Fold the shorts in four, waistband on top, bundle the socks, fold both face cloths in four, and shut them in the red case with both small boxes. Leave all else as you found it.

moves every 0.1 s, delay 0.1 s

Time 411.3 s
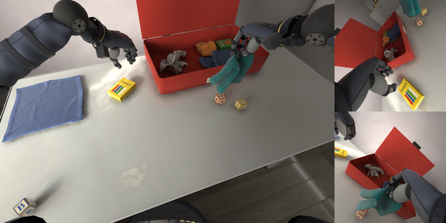C554 R556577360487595527456470585001t512541623i522556626m504558625r488551622l473554609e628531268 L463591367488597519420502440030t515475624i521431625m504430625r487430622l472428609e390564293 E500554

L538500520501500502500
L537500519501501502500
L536499520e535493520
L537501520502501501500
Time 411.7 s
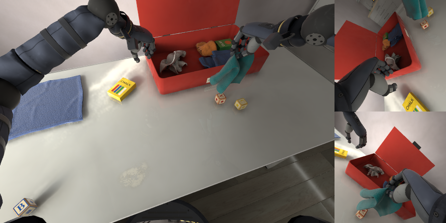C554 R556577360486595527456470585001t512541623i522556626m504558625r488551622l473554609e628531268 L479590376485597520419500441030t515475624i521431625m504430625r487430622l472428609e404563303 E500554

L538503521503501501500
L538508522502502502500
L538511523502502501500
L535514522503502501500
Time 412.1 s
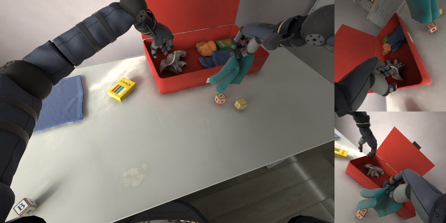C554 R556577360487595527456470585001t512541623i522556626m504558625r488551622l473554609e628531268 L495593385484596522418499443030t515475624i521431625m504430625r487430622l472428609e421562311 E500554

L531517520503502501500
L525521517502502501500
L520525514
L515528511
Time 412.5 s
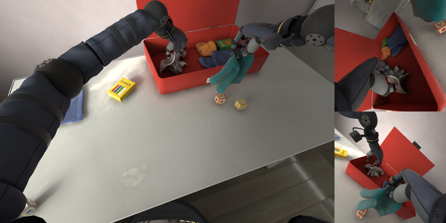C554 R556577360486595527456470585001t512541623i522556626m504558625r488551622l473554609e628531268 L507601394483595525417499445030t515475624i521431625m504430625r487430622l472428609e438563313 E500554

L511529508
L507527506
L505524504
L502519503
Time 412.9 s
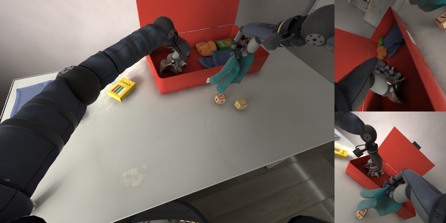C554 R556577360486595527456470585001t512541623i522556626m504558625r488551622l473554609e628531268 L512613397483595525417500445030t515475624i521431625m504430625r487430622l472428609e447567313 E500554

L501514502
L500507501
hold
hold
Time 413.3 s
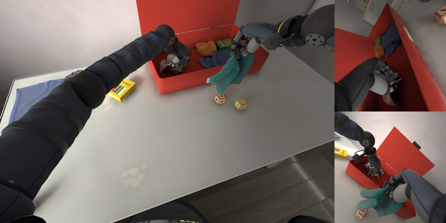C554 R556577360486595527456470585001t512541623i522556626m504558625r488551622l473554609e628531268 L512618398483595525417500445030t515475624i521431625m504430625r487430622l472428609e450569312 E500554

L500500500
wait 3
L499501500t500499500r500503500l500503500
L499504501t500493499i500502500m500501500
L498507502t500498500m500503500
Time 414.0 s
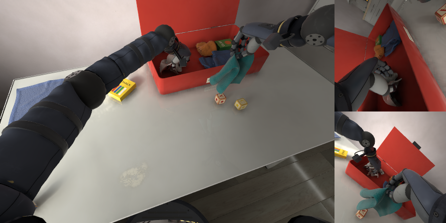C554 R556577360486595527456470585001t512541623i522556626m504558625r488551622l473554609e628531268 L512618398483595526417500445030t515475624i521431625m504430625r487430622l472428609e450570312 E500554

L498509502t500494499i500503500m500502500
L497512503t501487497i500507499m500504499e500498499
L496514503500501500500t500502500i500501500m500501500e501498500
L495513504e503499500
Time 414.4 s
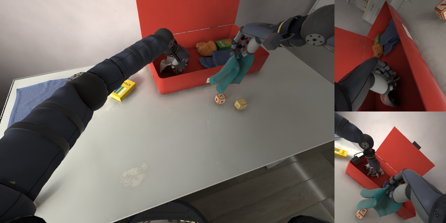C554 R556577360486595527456470585001t512541623i522556626m504558625r488551622l473554609e628531268 L512622399483595525417500445018t516467623i521435625m504433625r487433622l472430609e451570312 E500554

L497511502e502500499
L498507502e502500499
L498505501e501500500
L499503501
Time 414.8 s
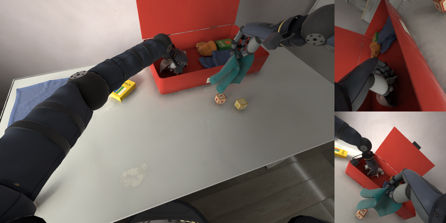C554 R556577360486595527456470585001t512541623i522556626m504558625r488551622l473554609e628531268 L510626400483595526416500445024t515473624i521434625m504434625r487433622l472430609e452570312 E500554

hold
hold
hold
Lt500496500i500504500m500504500r500505500l500505500
hold
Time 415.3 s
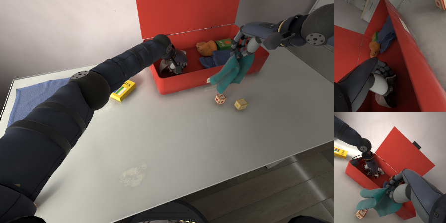C554 R556577360486595527456470585001t512541623i522556626m504558625r488551622l473554609e628531268 L510627400483595526416500445024t515473624i521434625m504434625r487433622l472430609e453570312 E500554

Li500504500m500504500r500505500l500506500
Lt500497500i500504500m500504500r500505500l501506500
Lt500497500i500504500m500504500r500505500l501506500
Lt500497500i500504500m500505500r500505500l500506500
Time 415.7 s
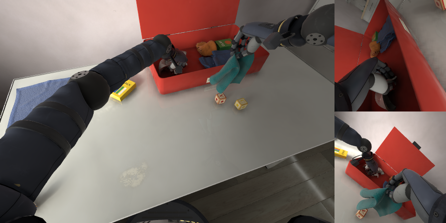C554 R556577360486595527456470585001t512541623i522556626m504558625r488551622l473554609e628531268 L510627400483595526416500445016t515469624i521438625m504438625r487438622l472436609e453570312 E500554

Lt500497500i500504500m500505500r500505500l500505500
Lt500497500i500504500m500505500r500505500l500506500
Lt500496500i500505500m500505500r500505500l500506500
Li500505500m500505500r500506500l500506500
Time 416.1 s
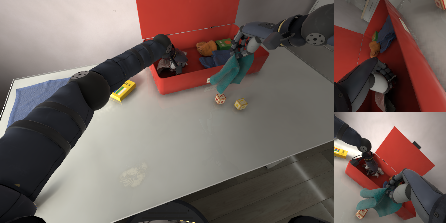C554 R556577360486595527456470585001t512541623i522556626m504558625r488551622l473554609e628531268 L510627400483595526416500445007t515466624i521443625m504444625r487445622l472444609e453570312 E500554

Lt499496500i500505500m500505500r500506500
Lt500495500i500506499m500505500
Lt500494500i500506499m500505500
Lt500496499i500503499m501502499
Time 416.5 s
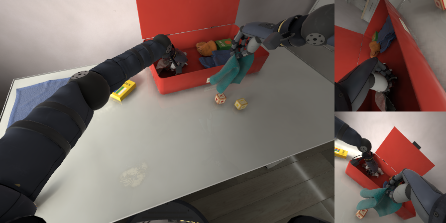C554 R556577360486595527456470585001t512541623i522556626m504558625r488551622l473554609e628531268 L510627400483595526416500445001t515464625i521447626m504449626r487452622l472450610e453570312 E500554

Lt501486495i499509497m501505497
Lt502476491i498513495m501508496
Lt503471489i498515494m501510496
hold
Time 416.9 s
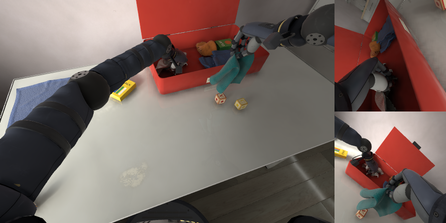C554 R556577360486595527456470585001t512541623i522556626m504558625r488551622l473554609e628531268 L510627400483595526416500445000t514464625i520450626m504451626r487453622l472451610e453570312 E500554

hold
Lt504472489m500509495
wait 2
L500496499
L500491499
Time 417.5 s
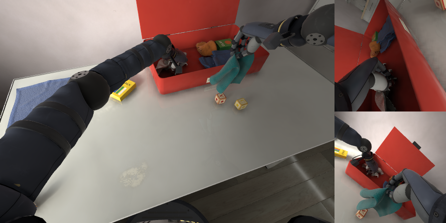C554 R556577360486595527456470585001t512541623i522556626m504558625r488551622l473554609e628531268 L510627400483595526416500445000t513463625i517449625m504451627r487453622l472451610e453570312 E500554

L499486500
L499482500
L500477500
L501472500
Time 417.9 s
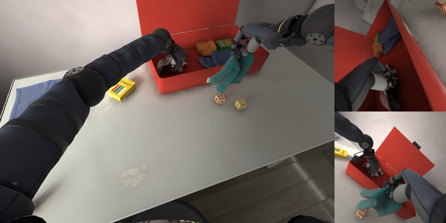C554 R556577360486595527456470585001t512541623i522556626m504558625r488551622l473554609e628531268 L510621400483595526416500445000t513463625i517449625m504451627r487453622l472451610e451567312 E500554

L500468499501499500500
L499464499502498499500
L498463499502497498500e488481504
L499462499502497498500
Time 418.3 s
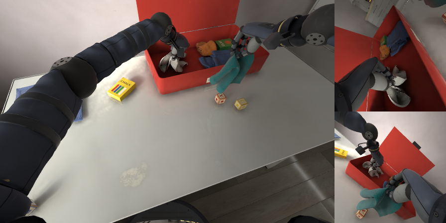C554 R556577360486595527456470585001t512541623i522556626m504558625r488551622l473554609e628531268 L510607400483595527417502444000t513463625i517449625m504451627r487453622l472451610e447562314 E500554

L498462499502497498500
L498462499503497498500
L497462499503497498500
L498462498502497498500
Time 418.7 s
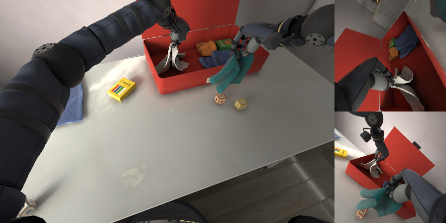C554 R556577360486595527456470585001t512541623i522556626m504558625r488551622l473554609e628531268 L509591400485594530420507440000t513463625i517449625m504451627r487453622l472451610e442554314 E500554

L497463498502497499500
L496463499503497499500e495480500
L497462498504497498500e493481499
L496463497504497497500e492482499
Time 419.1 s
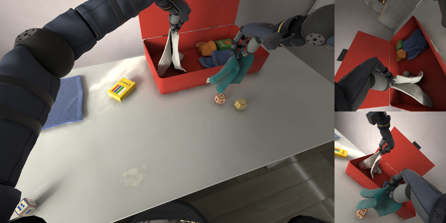C554 R556577360486595527456470585001t512541623i522556626m504558625r488551622l473554609e628531268 L508575399486593533423511437000t513463625i517449625m504451627r487453622l472451610e440547314 E500554

L495463496504496497500
L495463496504496496500
L495463495504497496500
L494463495504497497500
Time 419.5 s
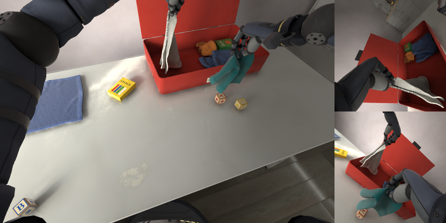C554 R556576360486595527456470585001t512541623i522556626m504558625r488551622l473554609e628531268 L506559398489592538427518434000t513463625i517449625m504451627r487453622l472451610e436539314 E500554

L493463494504496497500
L494464493504496497500
L493467494504497497500
L494471495503497498500e493486495
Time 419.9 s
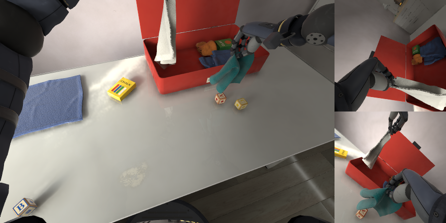C554 R556576360486595527456470585001t512541623i522556626m504558625r488551622l473554609e628531268 L503543396491590543432526432000t513463625i517449625m504451627r487453622l472451610e433534312 E500554

L495477496502497498500e495487496
L496480496502498498500
L497486497502499499500
L497489498502499499500
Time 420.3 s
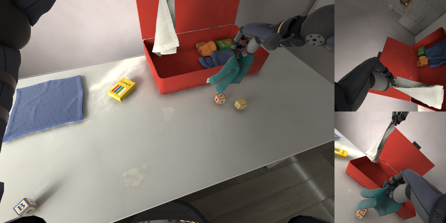C554 R556577360486595527456470585001t512541623i522556626m504558625r488551622l473554609e628531268 L501534394492588546435530430000t513463625i517449625m504450627r487453622l472451610e430529311 E500554

hold
L500498499
hold
hold
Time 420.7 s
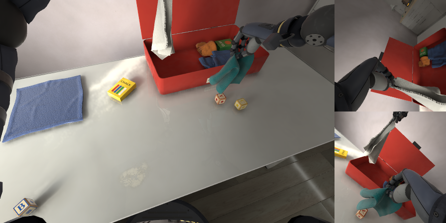C554 R556577360486595527456470585001t512541623i522556626m504558625r488551622l473554609e628531268 L501532394492588547436532430000t513463625i517449625m504450627r487453622l472451610e430528310 E500554

hold
hold
hold
hold
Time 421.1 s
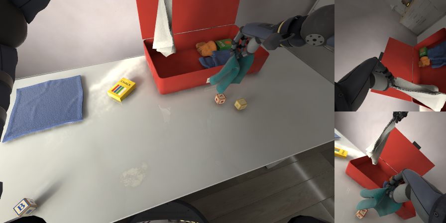C554 R556577360486595527456470585001t512541623i522556626m504558625r488551622l473554609e628531268 L501532394492588547436531430000t513463625i517449625m504450627r487453622l472451610e430528310 E500554

hold
hold
hold
hold
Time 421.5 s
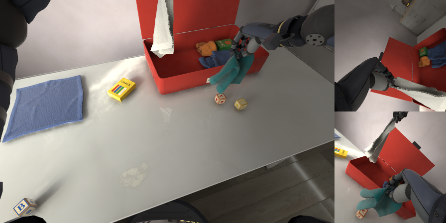C554 R556577360486595527456470585001t512541623i522556626m504558625r488551622l473554609e628531268 L501532394492588547436531430000t513463625i517449625m504450627r487453622l472451610e430528310 E500554

hold
hold
hold
hold
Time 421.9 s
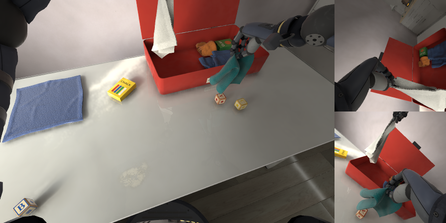C554 R556577360486595527456470585001t512541623i522556626m504558625r488551622l473554609e628531268 L501532394492588547436531430000t513463625i517449625m504450627r487453622l472451610e430528310 E500554

hold
hold
hold
hold
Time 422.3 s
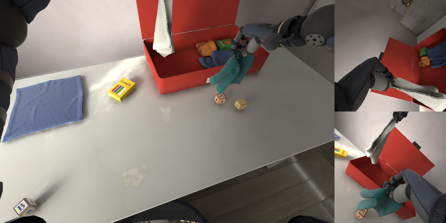C554 R556577360486595527456470585001t512541623i522556626m504558625r488551622l473554609e628531268 L501532394492588547436531430000t513463625i517449625m504450627r487453622l472451610e430528310 E500554

hold
hold
hold
hold
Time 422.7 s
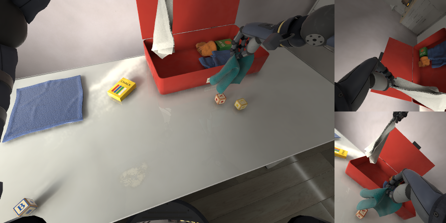C554 R556577360486595527456470585001t512541623i522556626m504558625r488551622l473554609e628531268 L501532394492588547436531430000t513463625i517449625m504450627r487453622l472451610e430528310 E500554

hold
hold
hold
hold
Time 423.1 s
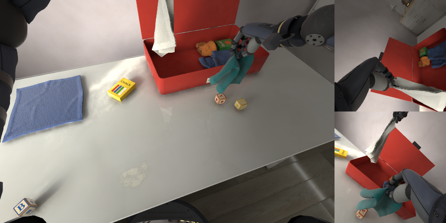C554 R556577360486595527456470585001t512541623i522556626m504558625r488551622l473554609e628531268 L501532394492588547436531430000t513463625i517449625m504450627r487453622l472451610e430528310 E500554

hold
hold
hold
hold
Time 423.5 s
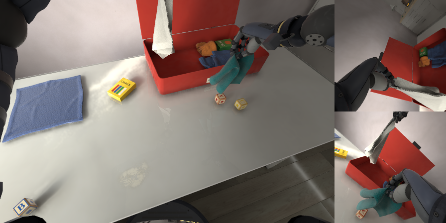C554 R556577360486595527456470585001t512541623i522556626m504558625r488551622l473554609e628531268 L501532394492588547436531430000t513463625i517449625m504450627r487453622l472451610e430528310 E500554

hold
hold
hold
hold
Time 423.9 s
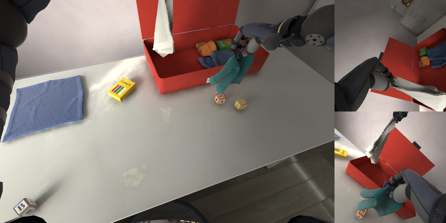C554 R556577360486595527456470585001t512541623i522556626m504558625r488551622l473554609e628531268 L501532394492588547436531430000t513463625i517449625m504450627r487453622l472451610e430528310 E500554

hold
hold
hold
hold
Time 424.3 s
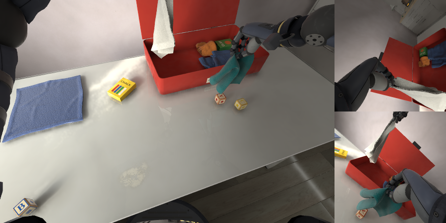C554 R556577360486595527456470585001t512541623i522556626m504558625r488551622l473554609e628531268 L501532394492588547436531430000t513463625i517449625m504450627r487453622l472451610e430528310 E500554

hold
hold
hold
hold
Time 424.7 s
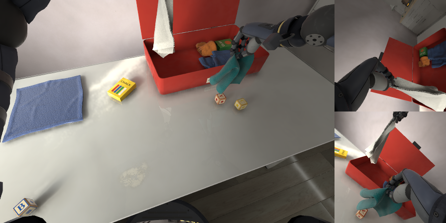C554 R556577360486595527456470585001t512541623i522556626m504558625r488551622l473554609e628531268 L501532394492588547436531430000t513463625i517449625m504450627r487453622l472451610e430528310 E500554

hold
hold
hold
hold
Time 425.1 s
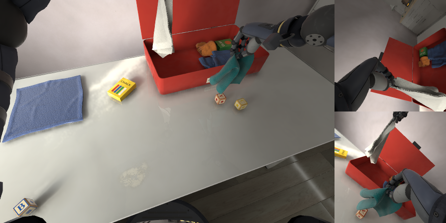C554 R556577360486595527456470585001t512541623i522556626m504558625r488551622l473554609e628531268 L501532394492588547436531430000t513463625i517449625m504450627r487453622l472451610e430528310 E500554

hold
hold
hold
hold
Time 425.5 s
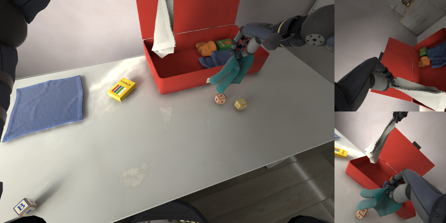C554 R556577360486595527456470585001t512541623i522556626m504558625r488551622l473554609e628531268 L501532394492588547436531430000t513463625i517449625m504450627r487453622l472451610e430528310 E500554

hold
hold
hold
hold
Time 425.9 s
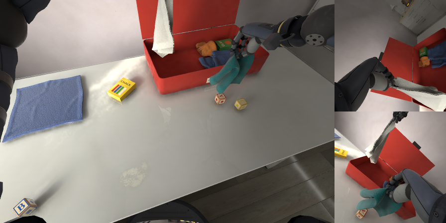C554 R556577360486595527456470585001t512541623i522556626m504558625r488551622l473554609e628531268 L501532394492588547436531430000t513463625i517449625m504450627r487453622l472451610e430528310 E500554

hold
R497497501500501500500 L497496499
R495495503 L494493498500499499500
R492491505500502500500 L491488497501499498500
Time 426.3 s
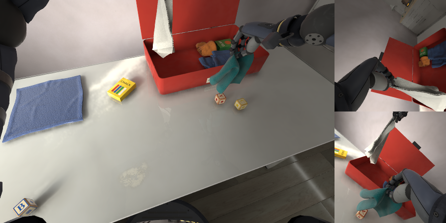C554 R555576360486595527457470585001t512541623i522556626m504558625r488551622l473554609e628531268 L500531393492588547436532430000t513463625i517449625m504450627r487453622l472451610e429528310 E500554

R489488506500503500500 L488485497501498497500
R485486508500504500500 L485482496501498496500
R482487509499505500500 L483481495501498496500
R478488512499505500500 L479483494501497496500
